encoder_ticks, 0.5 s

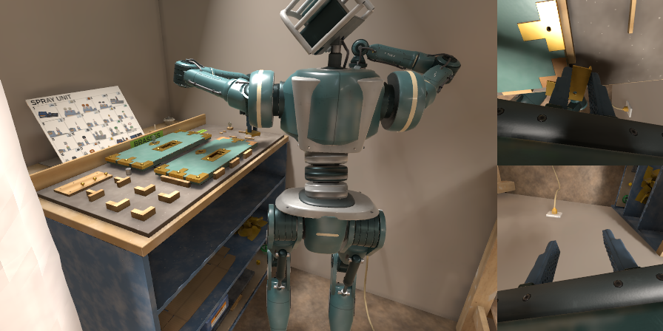R joints 107 41 -80 116 -69 103 -102, 359 -139 228, 0 0 -100, 0 100 0, 60. L joints 120 65 -122 122 -82 80 102, 377 281 95, 0 0 -100, 76 -65 0, 24. Torso joints 373. Base. Camera -906 136 461, 91 12 -39, 12 -99 -1
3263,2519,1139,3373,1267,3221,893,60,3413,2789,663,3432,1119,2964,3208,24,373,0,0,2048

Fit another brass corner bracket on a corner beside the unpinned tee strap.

3263,2519,1139,3374,1267,3221,894,60,3398,2821,653,3455,1089,2956,3433,14,373,0,0,2048
